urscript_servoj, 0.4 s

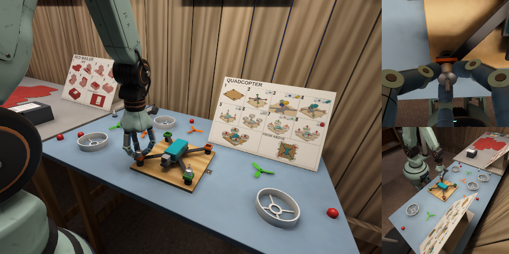R joints -6 11 136 -3 24 132, 303 32 66, 0 0 -100, -56 -83 0, 16, tips 0 -14 146, 15 9 146, -14 8 146. Torso joints 218. Base. Camera -82 -297 406, 83 33 -45, 40 -92 7
servoj([-0.0981, 0.1842, 2.3707, -0.0477, 0.4129, 2.3043])
rq_move(227)
set_thumb([0.000, -0.014, 0.146])
set_index([0.015, 0.009, 0.146])
set_middle([-0.014, 0.008, 0.146])
set_torso([0.218])
set_base([0.000, 0.000, 0.0000])

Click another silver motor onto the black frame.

servoj([-0.0996, 0.1789, 2.3715, -0.0487, 0.4174, 2.3060])
rq_move(203)
set_thumb([0.000, -0.023, 0.147])
set_index([0.022, 0.013, 0.147])
set_middle([-0.021, 0.012, 0.147])
set_base([0.000, 0.000, -0.0001])
